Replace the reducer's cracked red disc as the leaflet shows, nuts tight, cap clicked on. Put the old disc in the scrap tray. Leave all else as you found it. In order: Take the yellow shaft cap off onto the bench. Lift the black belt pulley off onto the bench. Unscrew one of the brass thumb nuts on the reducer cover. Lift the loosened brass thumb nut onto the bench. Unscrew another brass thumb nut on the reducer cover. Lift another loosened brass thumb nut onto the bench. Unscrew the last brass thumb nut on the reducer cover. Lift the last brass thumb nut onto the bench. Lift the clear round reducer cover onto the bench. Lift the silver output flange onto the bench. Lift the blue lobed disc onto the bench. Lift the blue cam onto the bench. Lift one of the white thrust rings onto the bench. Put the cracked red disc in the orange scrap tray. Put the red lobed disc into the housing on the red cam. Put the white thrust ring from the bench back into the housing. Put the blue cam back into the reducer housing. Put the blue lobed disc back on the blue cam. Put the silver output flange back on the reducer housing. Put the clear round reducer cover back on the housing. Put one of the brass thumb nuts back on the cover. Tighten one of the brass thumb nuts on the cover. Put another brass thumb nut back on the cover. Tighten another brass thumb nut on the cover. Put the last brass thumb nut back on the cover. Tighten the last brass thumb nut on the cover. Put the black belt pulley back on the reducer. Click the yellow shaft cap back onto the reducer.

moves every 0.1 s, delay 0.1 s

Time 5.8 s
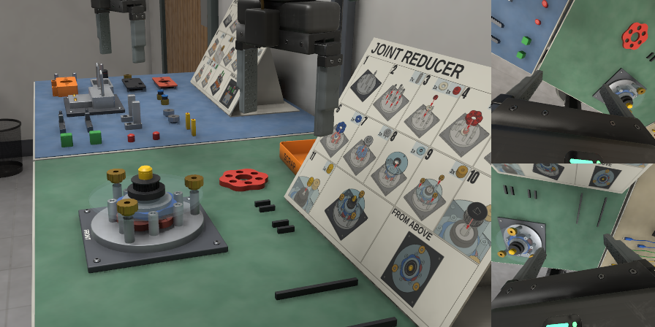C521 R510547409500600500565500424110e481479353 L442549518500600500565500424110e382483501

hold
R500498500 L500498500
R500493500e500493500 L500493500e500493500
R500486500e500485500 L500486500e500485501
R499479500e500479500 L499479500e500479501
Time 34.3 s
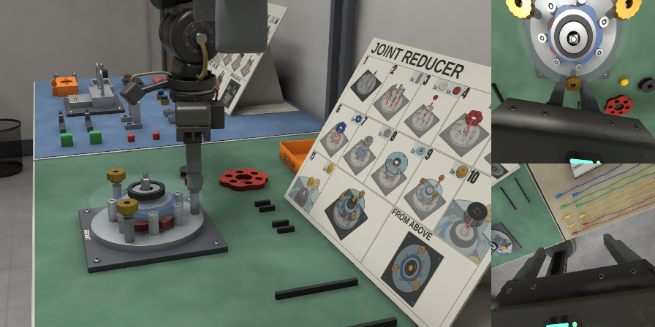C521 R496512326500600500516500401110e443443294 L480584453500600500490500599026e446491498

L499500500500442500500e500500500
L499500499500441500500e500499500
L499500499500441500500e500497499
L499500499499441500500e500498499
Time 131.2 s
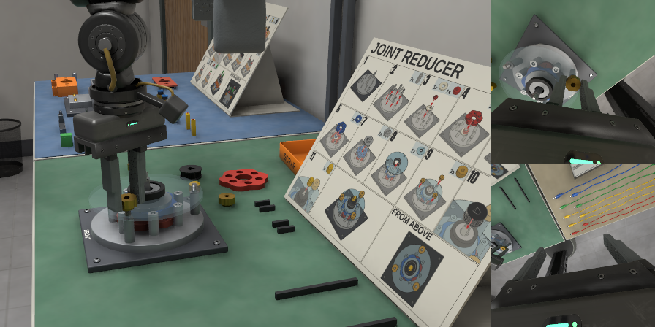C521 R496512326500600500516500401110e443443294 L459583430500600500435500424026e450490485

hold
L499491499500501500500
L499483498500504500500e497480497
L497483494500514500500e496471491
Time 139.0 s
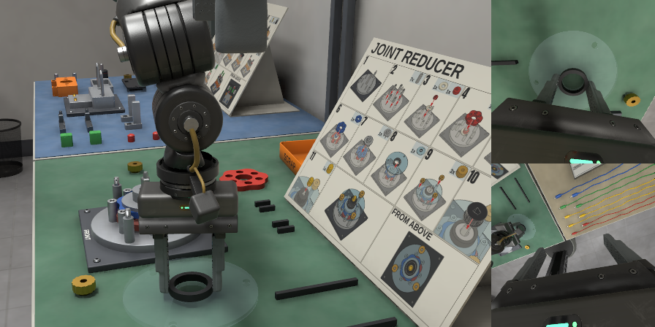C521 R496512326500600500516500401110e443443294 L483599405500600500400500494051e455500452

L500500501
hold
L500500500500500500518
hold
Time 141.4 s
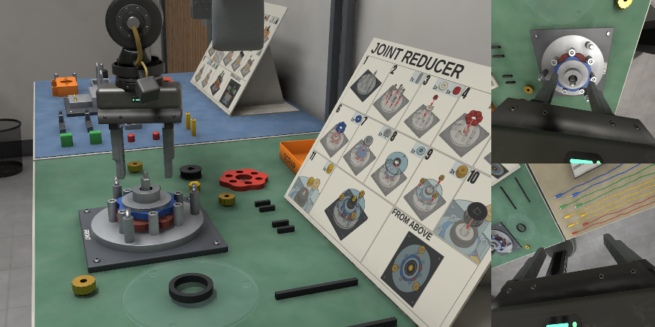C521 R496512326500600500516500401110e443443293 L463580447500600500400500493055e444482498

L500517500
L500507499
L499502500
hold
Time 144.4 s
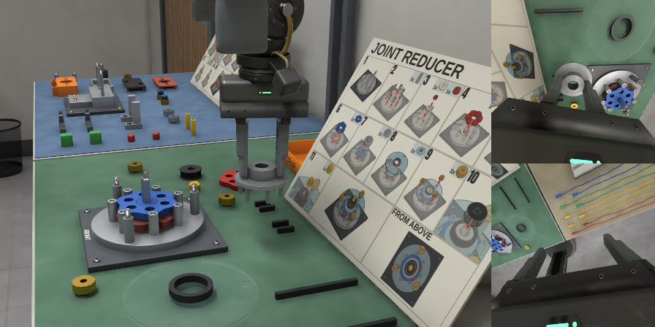C521 R496512326500600500516500401110e443443294 L505576435499600500400499493038e453484466

L500540500
L499534500
L500523500
L500514500
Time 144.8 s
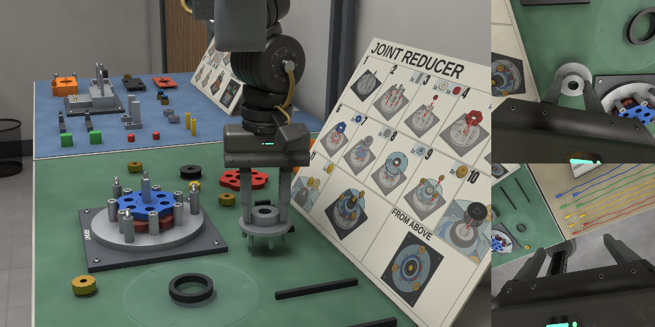C521 R496512326500600500516500401110e443443294 L506591435500600500400500493038e455496463

L500506500
hold
hold
hold
L499500501500501500518
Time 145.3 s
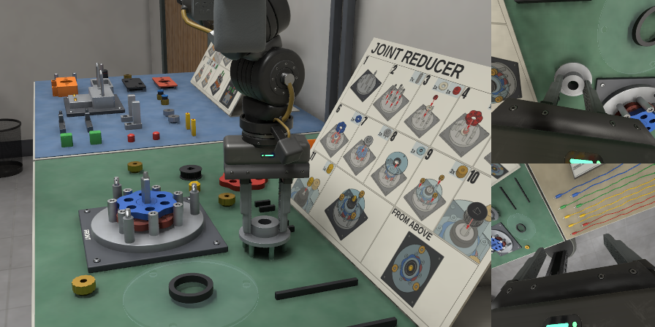C521 R496512326500600500516500401110e443443293 L506594435500600500400500493038e455499463

L499499501
L500492500
L500482500
L499470500
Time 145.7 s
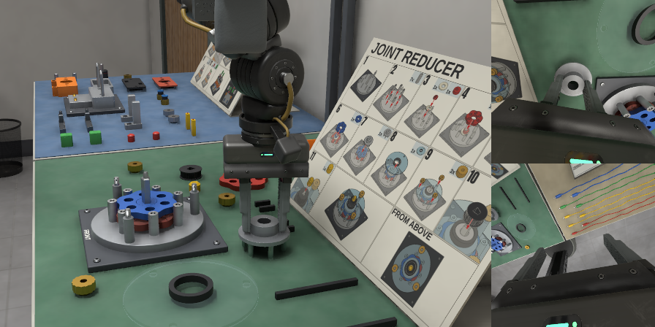C521 R496512326500600500516500401110e443443293 L506593435500600500400500494038e455498463

L497462501500499500500
L492461502500496501500
L486466505500493501540
L477478508500489500540e492479527
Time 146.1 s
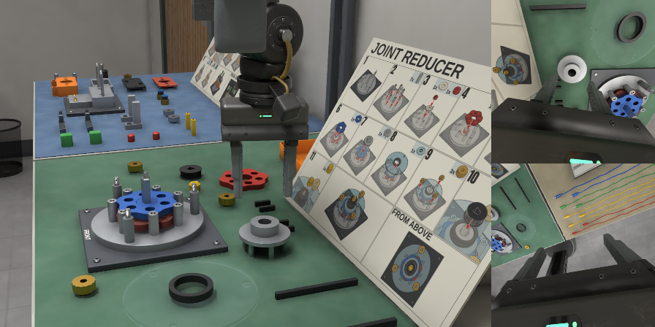C521 R496512326500600500516500401110e443443294 L505581435500600500400500493056e454488466

L468489510500485500530
L462497513500483501500
L460499514500482501500
L460500513500482501500
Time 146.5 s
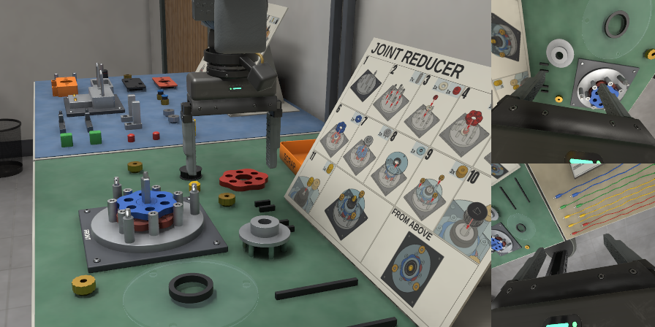C521 R496512326500600500516500401110e443443294 L492573439500600500404500472100e450482479

L459501512499481501500
L459501513499481500500e488497529
L460501513500482500500e487489523
L463503512500483501500e489491518
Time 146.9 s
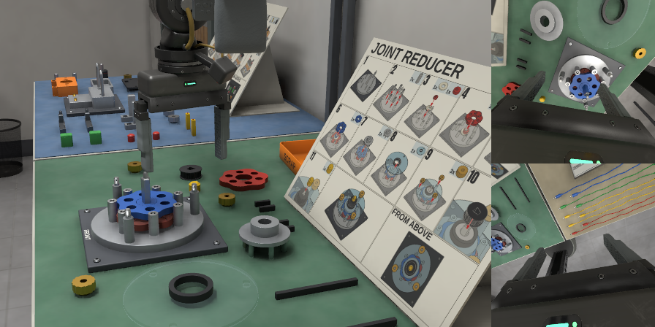C521 R496512326500600500516500401110e443443293 L476573445501600500415500448100e446482494

L469508510500486501500
L478520507500490501500
L487529504500494501500
L494529502500497501500
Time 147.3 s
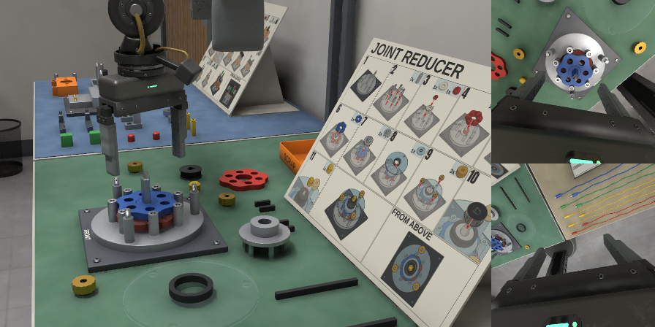C521 R496512326500600500516500401110e443443293 L463577449501600500427501432100e442482500

L498521500
L500511500
L500503500
hold
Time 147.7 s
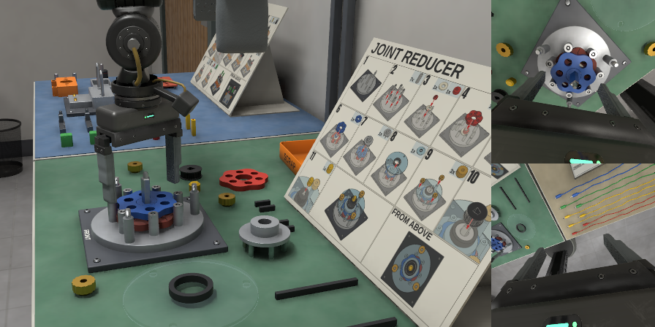C521 R496512326500600500516500401110e443443293 L462586449500600500429500430100e444489501

hold
L500500500
hold
hold
L500506500
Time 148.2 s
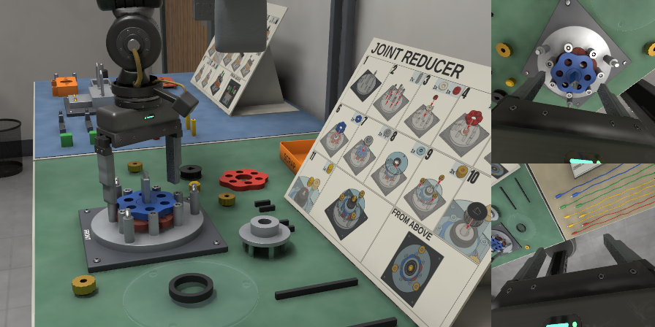C521 R496512326500600500516500401110e443443293 L462586449500600500429500430100e444489501

L500511500
L500513500
L500510500
L499506500
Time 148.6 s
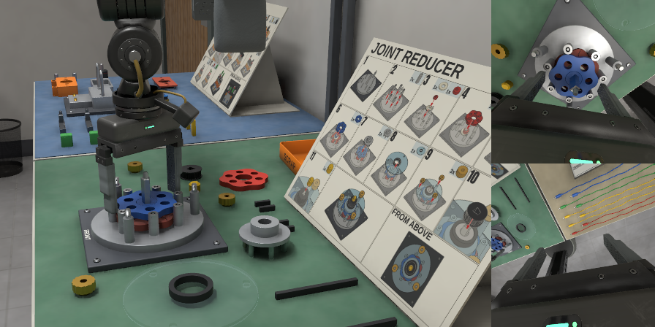C521 R496512326500600500516500401110e443443293 L462590449500600500429500430100e445492500

hold
hold
L500500500500500500460
L500500500500500500460
L500500500500500500460
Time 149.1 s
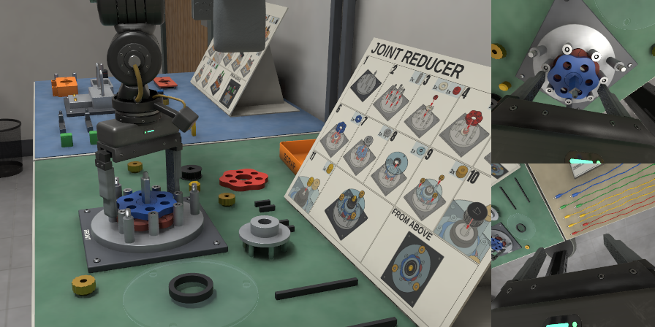C521 R496512326500600500516500401110e443443293 L461591449500600500429500430100e445493500

L500499500500500500460
L500499500500500500490
L500499500500500500490
L500500500500500500490
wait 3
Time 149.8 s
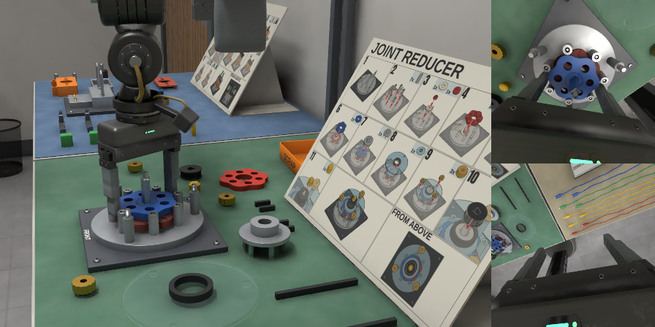C521 R496512326500600500516500401110e443443294 L461591449500600500429500430089e445493500

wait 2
L500494500
L500487500
L500477500e496481501
L499471500e494476502
L499467501e492475504
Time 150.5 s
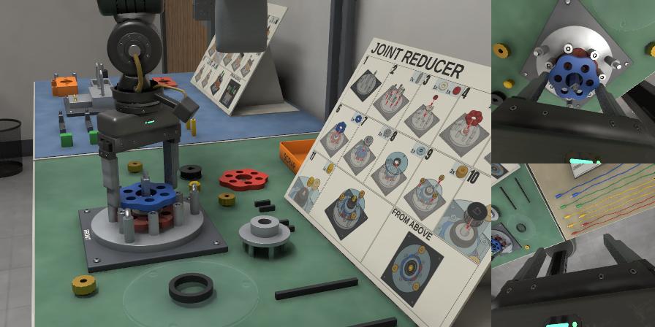C521 R496512326500600500516500401110e443443294 L462586449500600500429500430089e444489501

L499468504e491477505
L497476515e487483514
L495486527e483491524
L492495539e477496535
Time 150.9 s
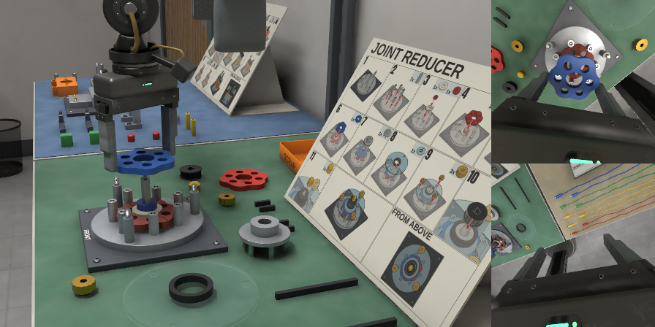C521 R496512326500600500516500401110e443443294 L461574452500600500429500430089e440480504

L490498548e472499539
L489500552e468502542
L489501552500500500500e466504540
L490506549e468507535
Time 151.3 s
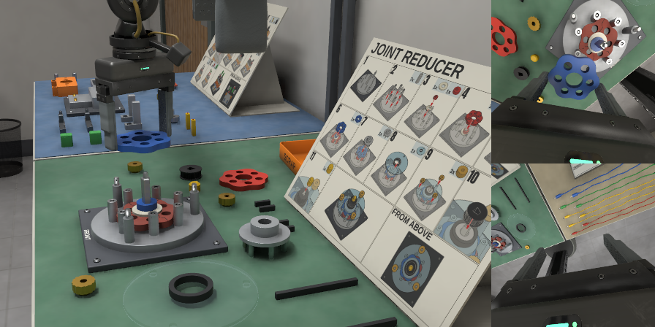C521 R496512326500600500516500401110e443443294 L457573470500600500429500430089e429480519

L490515544e472512530
L493526533
L496536521
L499541509
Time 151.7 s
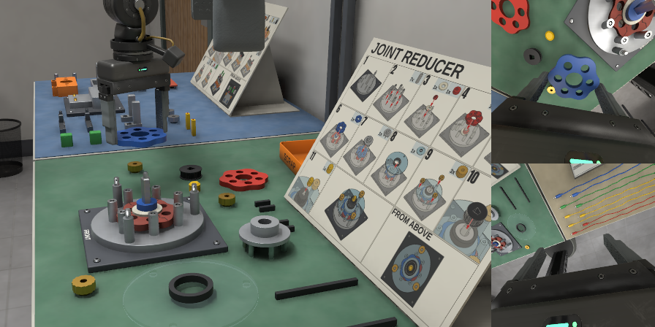C521 R496512326500600500516500401110e443443293 L453577487500600499429499430089e418485531

L499541503
L500535500
L500528500e506517497
L499519499e504510498
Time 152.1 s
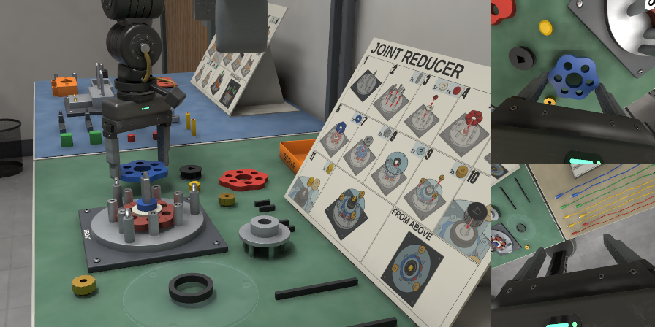C521 R496512326500600500516500401110e443443293 L453595491499600500429500430089e420496532

L500512499e503506498
L500505499
hold
hold
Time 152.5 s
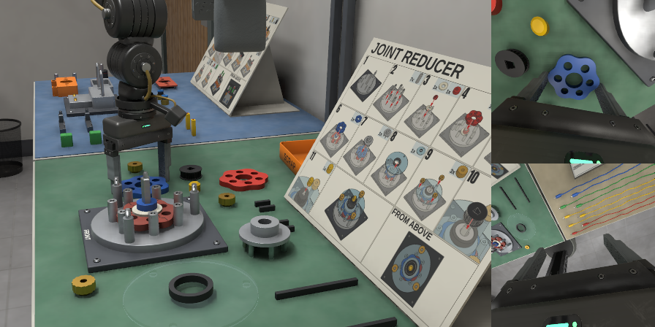C521 R496512326500600500516500401110e443444294 L453601491500600500429500430089e421499531

hold
L500500500500500500514
L500500500500500500510
hold
hold
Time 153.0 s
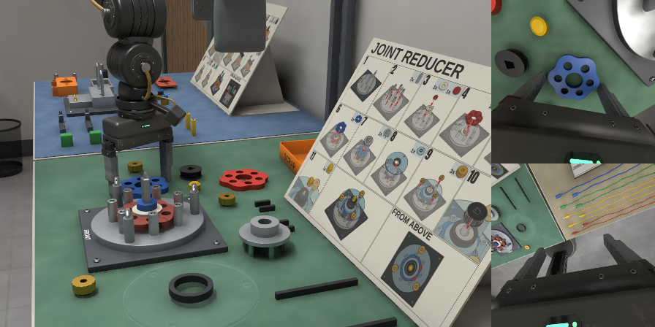C521 R496512326500600500516500401110e443443294 L453601491500600500429500430103e421499531

L500496500
L500487500
L500474500
L500461500
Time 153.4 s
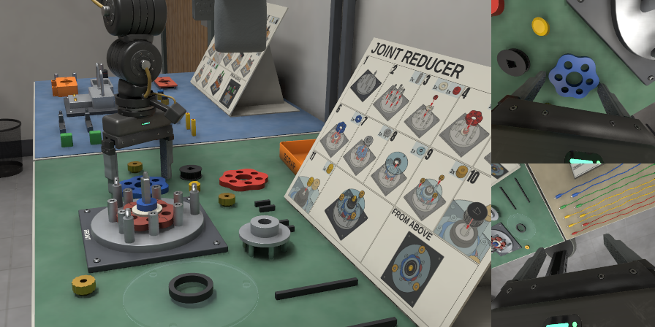C521 R496512326500600500516500401110e443443294 L453599491500600500429500430099e421498531

L500454496
L501452491e497468495
L505458479500500500460e506471488
L508470465500500500460e519477477
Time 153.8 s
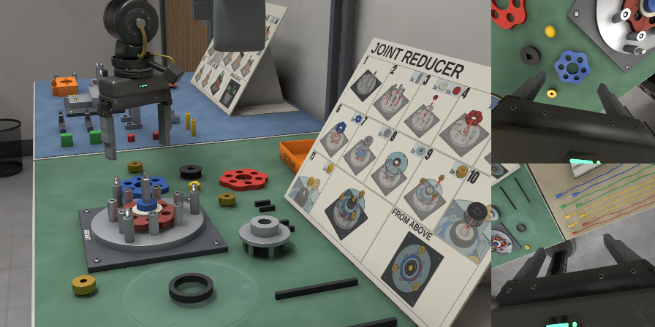C521 R496512326500600500516500401110e443443294 L453584490500600500429500430099e418487532

L511484454500500501460e529486469
L512494449500500501460e534492463
L512500447500500500466e535497459
L512503447e533500457
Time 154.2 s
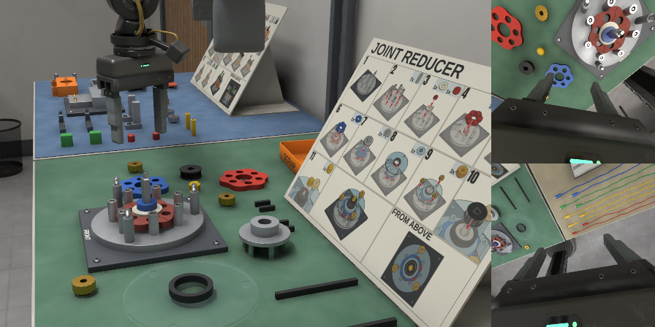C521 R496512326500600500516500401110e443443293 L457573472500600500429500430063e428480520

L510510452e530507459
L508521460e526515466
L506531472e521522475
L503536486e514526486
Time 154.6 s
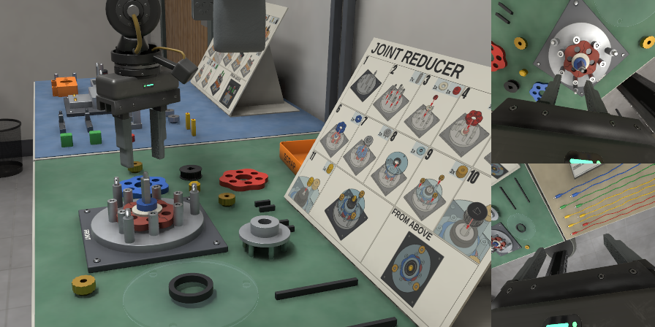C521 R496512326500600500516500401110e443443294 L462577452500600500429500430044e441483503

L501531496
L500522500
L500512501
L500505500
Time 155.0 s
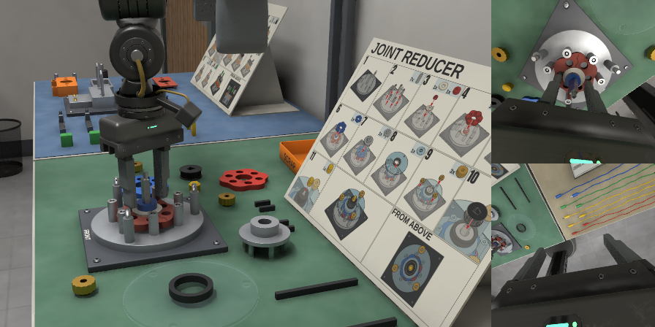C521 R496512326500600500516500401110e443443293 L463590448500600500429500430044e445492499

hold
hold
L500500500500500500460
L499499501500500500460
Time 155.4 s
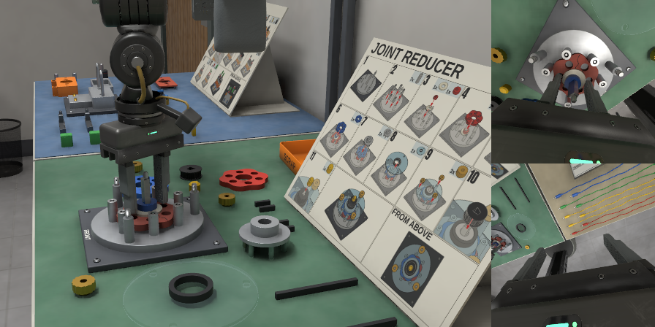C521 R496512326500600500516500401110e443443293 L463591448500600500429500430044e446493499

L499499500500500500460
L500500500500500500469
hold
hold
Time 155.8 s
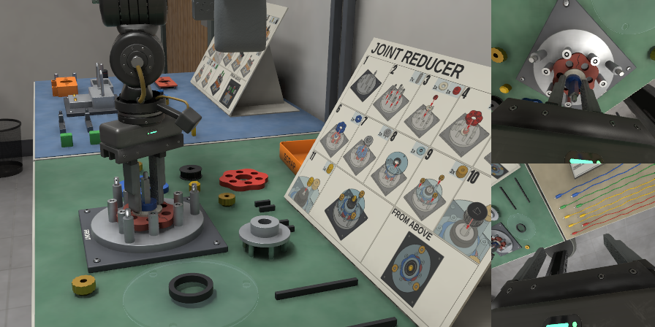C521 R496512326500600500516500401110e443443293 L463591448500600500429500430028e446493499

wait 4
L500493500
L500486500
L500477500
L500471500
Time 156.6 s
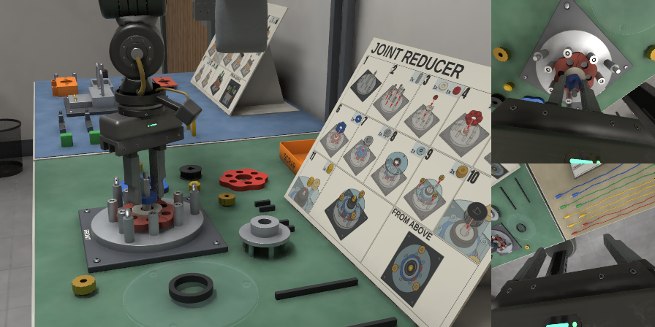C521 R496512326500600500516500401110e443443293 L463587448500600500429500430028e445491499

L502466500
L506468501e493475500
L518477505e496482498
L530488509e499491497
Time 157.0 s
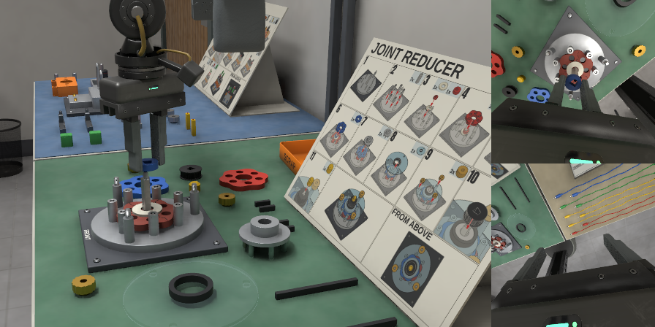C521 R496512326500600500516500401110e443443294 L465574449501600500429500430028e442482500

L542496513e503499493
L550500516e507503487
L552505516e510508484
L548512514e512512481
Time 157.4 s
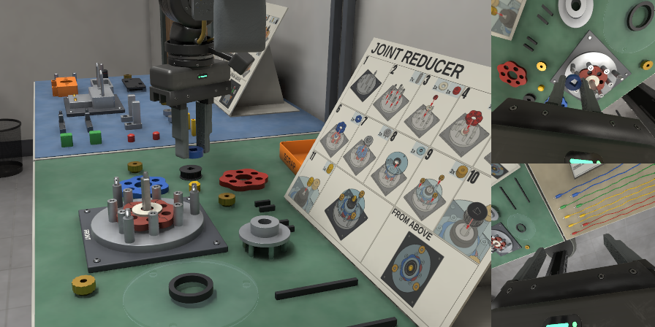C521 R496512326500600500516500401110e443443294 L480572453499600500429499430028e443480497

L537524511
L525534508
L513543505
L505545502
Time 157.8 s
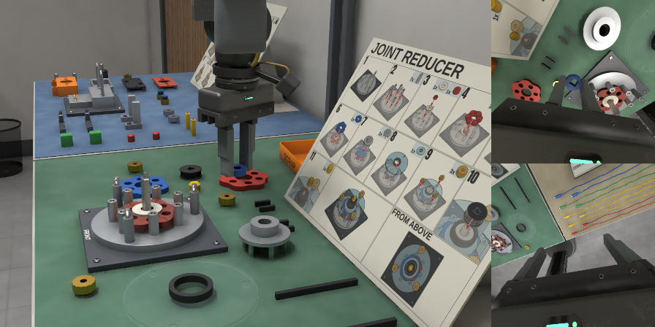C521 R496512326500600500516500401110e443443293 L496583458500600500429500430028e448488490

L500540500
L499532500
L499522500
L499514499
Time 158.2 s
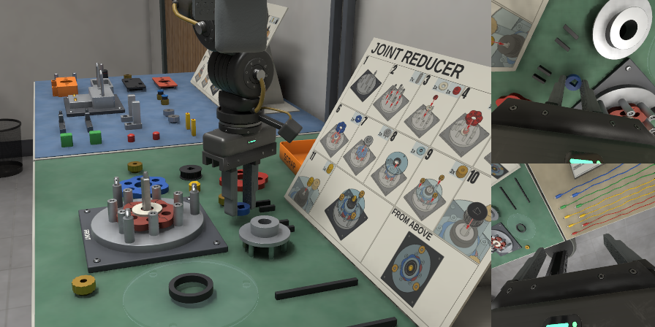C521 R496512326500600500516500401110e443443293 L497599459500600500429500430028e451500488

L500507499
hold
hold
hold
L500500500500500500515
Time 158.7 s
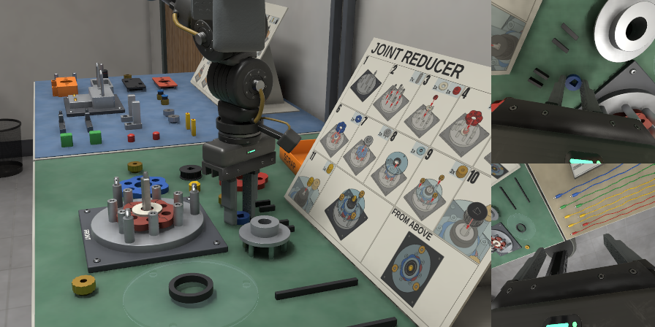C521 R496512326500600500516500401110e443443293 L497601458500600500429500430028e451502488

hold
hold
hold
hold
hold
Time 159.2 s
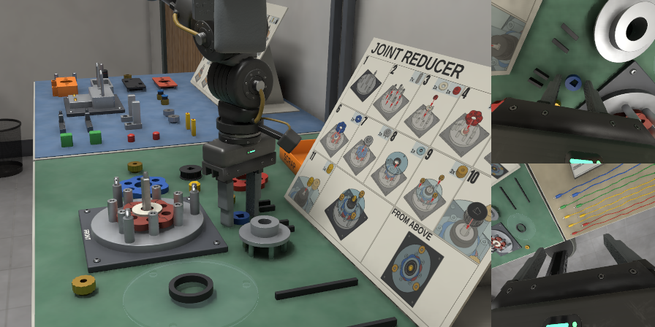C521 R496512326500600500516500401110e443443293 L497601458500600500429500430043e451502488

L500499500
L500492500e499491501
L500483500e499486500
L499471500e497478503
L499460500
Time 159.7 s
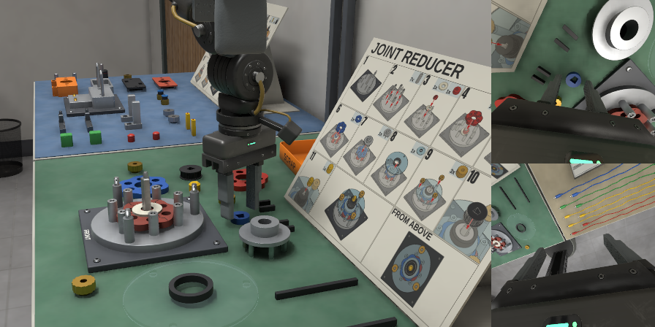C521 R496512326500600500516500401110e443444294 L497596458500600500429500430043e451499488

L495455500
L491453497500500501511
L479463493500500501500
L468473489
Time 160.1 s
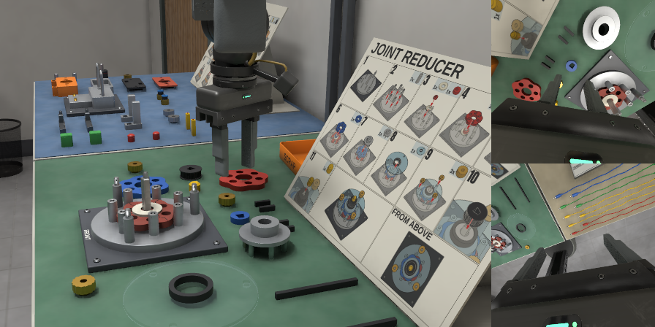C521 R496512326500600500516500401110e443443294 L494578458500600500429500430044e448488491

L458486487e489485517
L453495486e491490514
L452504485
L454511485
